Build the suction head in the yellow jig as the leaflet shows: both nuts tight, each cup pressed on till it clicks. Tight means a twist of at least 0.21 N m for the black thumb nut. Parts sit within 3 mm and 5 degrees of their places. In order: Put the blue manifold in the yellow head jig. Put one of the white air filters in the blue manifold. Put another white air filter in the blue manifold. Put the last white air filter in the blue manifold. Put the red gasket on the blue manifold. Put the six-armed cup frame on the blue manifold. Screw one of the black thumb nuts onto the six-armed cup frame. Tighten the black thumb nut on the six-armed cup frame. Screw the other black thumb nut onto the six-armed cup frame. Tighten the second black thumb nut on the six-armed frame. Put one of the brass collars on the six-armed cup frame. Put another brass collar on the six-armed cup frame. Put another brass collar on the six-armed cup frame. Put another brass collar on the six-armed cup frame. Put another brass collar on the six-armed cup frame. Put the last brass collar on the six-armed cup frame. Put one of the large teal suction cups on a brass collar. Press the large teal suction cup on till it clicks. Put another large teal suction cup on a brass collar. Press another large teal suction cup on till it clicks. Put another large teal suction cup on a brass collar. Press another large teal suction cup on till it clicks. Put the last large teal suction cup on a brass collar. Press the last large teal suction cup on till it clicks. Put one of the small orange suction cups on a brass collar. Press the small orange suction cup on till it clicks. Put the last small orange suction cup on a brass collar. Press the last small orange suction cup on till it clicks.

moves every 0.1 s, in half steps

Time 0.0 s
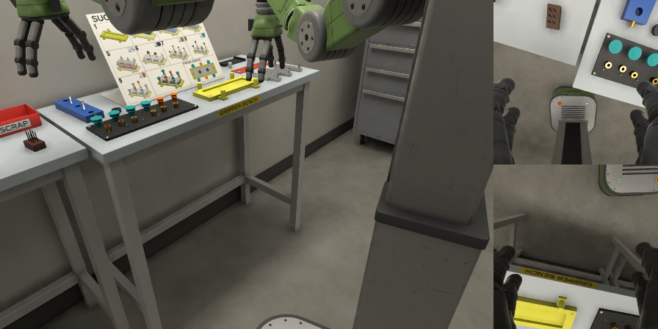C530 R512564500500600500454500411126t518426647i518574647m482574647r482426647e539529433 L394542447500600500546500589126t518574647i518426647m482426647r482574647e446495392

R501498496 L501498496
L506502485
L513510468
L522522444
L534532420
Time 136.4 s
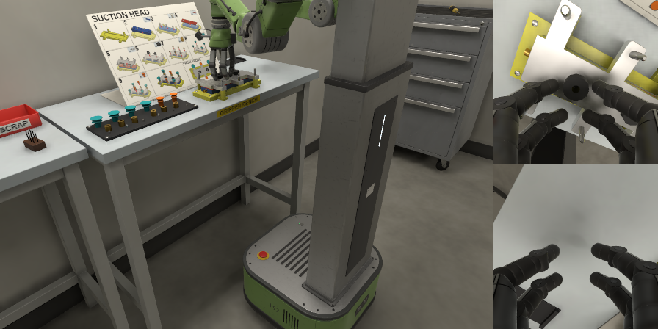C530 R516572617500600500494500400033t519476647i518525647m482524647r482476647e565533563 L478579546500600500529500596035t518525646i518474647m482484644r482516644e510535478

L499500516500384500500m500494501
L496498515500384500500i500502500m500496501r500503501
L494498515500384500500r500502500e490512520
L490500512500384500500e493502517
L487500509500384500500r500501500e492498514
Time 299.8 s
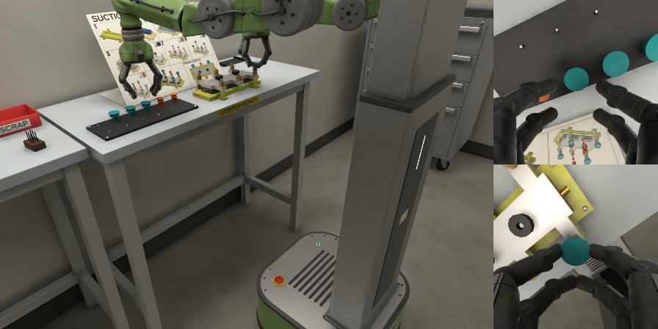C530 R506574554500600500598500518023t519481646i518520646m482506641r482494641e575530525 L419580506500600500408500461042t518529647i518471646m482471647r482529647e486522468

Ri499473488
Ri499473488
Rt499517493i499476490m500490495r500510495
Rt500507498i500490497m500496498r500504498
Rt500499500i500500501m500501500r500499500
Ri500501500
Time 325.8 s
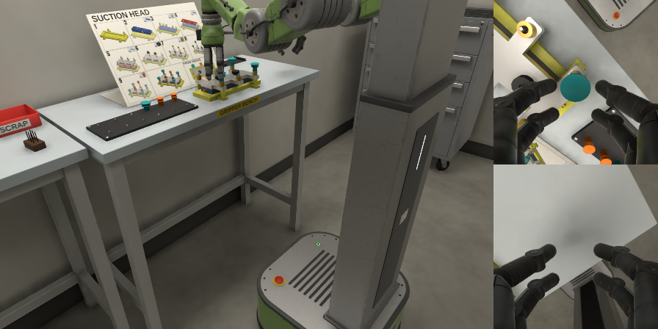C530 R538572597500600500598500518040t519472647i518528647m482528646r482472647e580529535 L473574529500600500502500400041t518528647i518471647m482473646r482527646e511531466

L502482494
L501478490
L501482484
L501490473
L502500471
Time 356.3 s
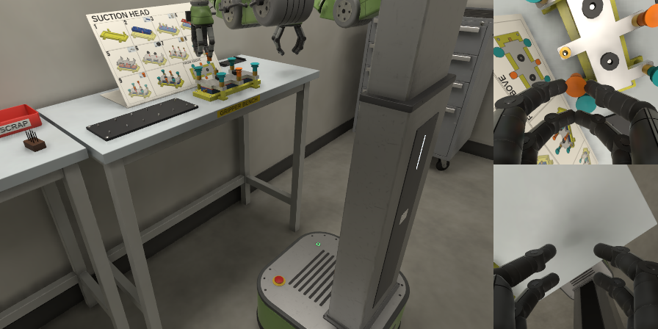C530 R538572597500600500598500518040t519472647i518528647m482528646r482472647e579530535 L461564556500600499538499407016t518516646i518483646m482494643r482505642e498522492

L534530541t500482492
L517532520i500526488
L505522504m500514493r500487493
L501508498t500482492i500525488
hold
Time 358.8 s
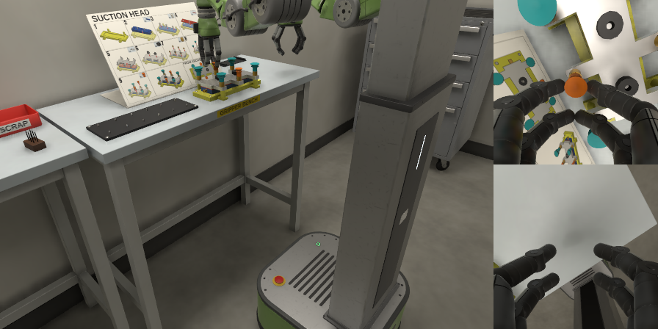C530 R538572597500600500598500518040t519472647i518528647m482528646r482472647e579530535 L466574562500600500538500407022t518518647i518481646m482492643r482507643e499527494

Lt500505500i500495500m500492501r500508501
L501498498t500505500i500494500m500488502r500512503
Li500496500m500488503r500513503
Lm500491502r500510502
Lr500506501
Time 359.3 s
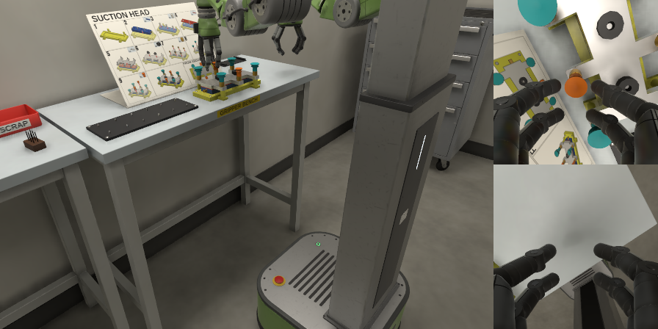C530 R538572597500600500598500518040t519472647i518528647m482528646r482472647e580530535 L466573562500600500538500407032t518524647i518476646m482478646r482521646e499527494

hold
Lr500502501
L501490498m500499500
L501482496
L502478494
L503480488
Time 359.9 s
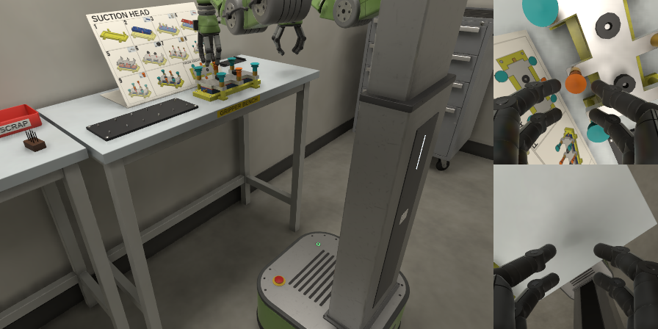C530 R538572597500600500598500518040t519472647i518528647m482528646r482472647e580530535 L466571562500600500538500407032t518524647i518476646m482477646r482524647e499526494

L507488481
L511494476
L511502478
L507508483
L503514490
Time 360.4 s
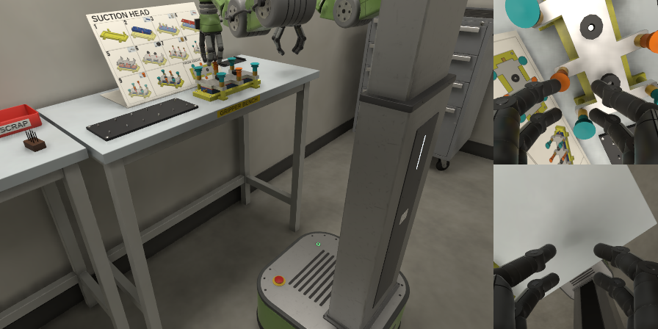C530 R538572597500600500598500518040t519472647i518528647m482528646r482472647e580530535 L468570557500600500538500407032t518524647i518476646m482476646r482524647e501527491

L501516496
L501520496
L502522494
hold
Li500498503
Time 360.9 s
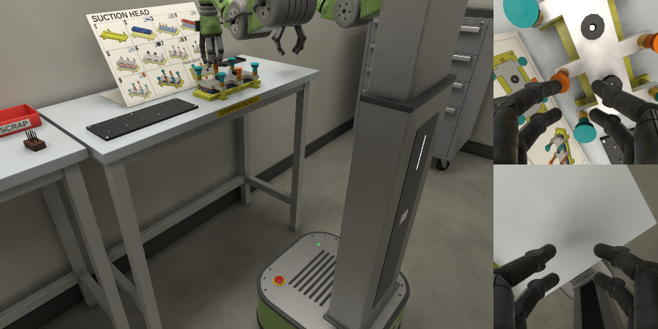C530 R538572597500600500598500518040t519472647i518528647m482528646r482472647e579530535 L468571558500600502538502407031t518524647i518477644m482476646r482524647e501529490

L502518492496500499500i500498504
hold
L502516492i500497504
L502500492
L501482490
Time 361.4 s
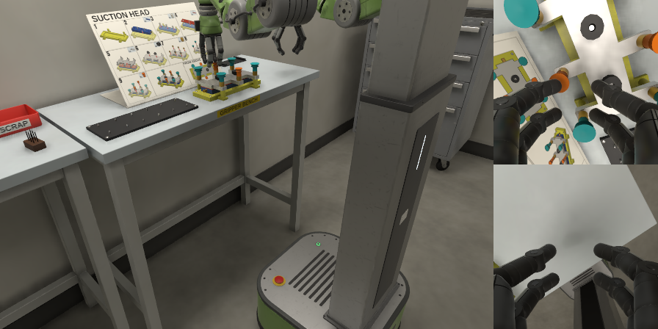C530 R538572597500600500598500518040t519472647i518528647m482528646r482472647e579530535 L468570557500600502538502408032t518524647i518476647m482476646r482524647e501528490

L490470476
L477464458i500501500
L461476426i500502499
L447488401i500502498
L439496387
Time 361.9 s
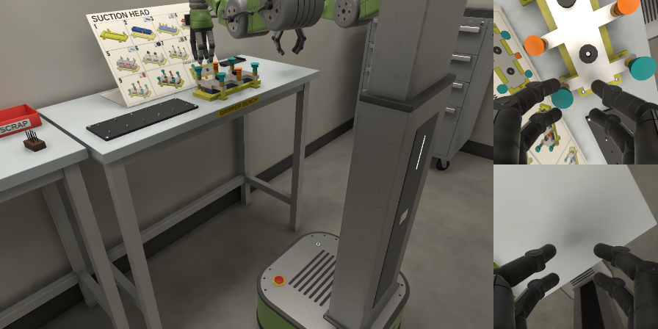C530 R538572597500600500598500518040t519472647i518528647m482528646r482472647e580530535 L460565544500600501538501407032t518524647i518476648m482476646r482524647e500526481

L436500384
L434500383
L434500383
L434500383
L434500381
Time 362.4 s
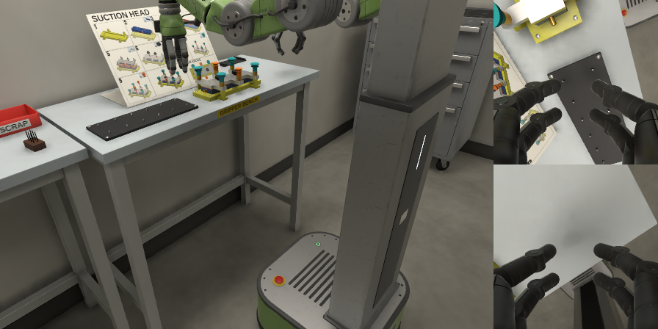C530 R538572597500600500598500518040t519472647i518528647m482528646r482472647e579530535 L443565514500600501538501407032t518524647i518476647m482476646r482524647e499527466

L434500381
L436500384
L442500392
L449500404
L462506431
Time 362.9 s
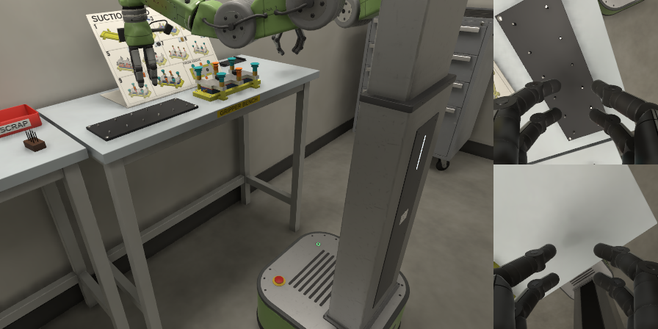C530 R538572596500600500598500518040t519472647i518528647m482528646r482472647e579530535 L428565485501600501538501407032t518524647i518476647m482476646r482524647e496526458

L475512455
L490510478
hold
L501498498
hold
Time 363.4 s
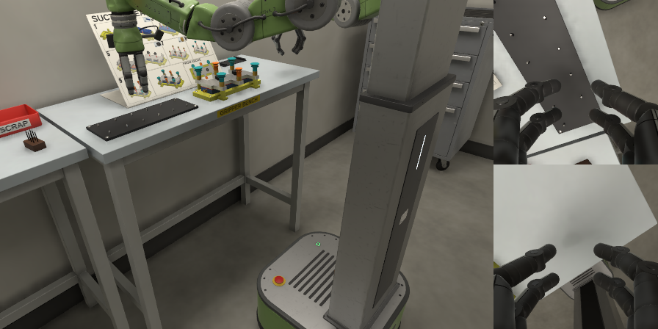C530 R538572597500600500598500518040t519472647i518528647m482528646r482472647e579530535 L424567480500600500538500407032t518524647i518476647m482476646r482524647e494527456

hold
hold
hold
hold
hold
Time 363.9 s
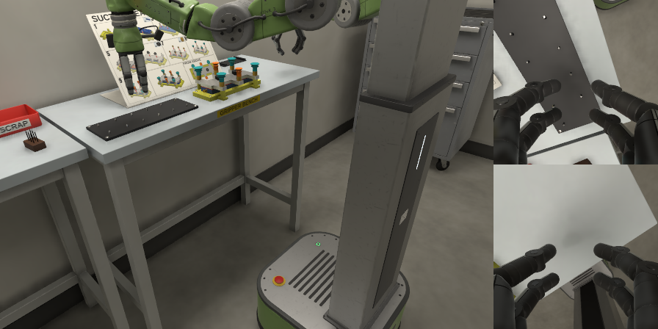C530 R538572596500600500598500518040t519472647i518528647m482528646r482472647e579530535 L424567479500600500538500407032t518524647i518476647m482476646r482524647e494527456

done
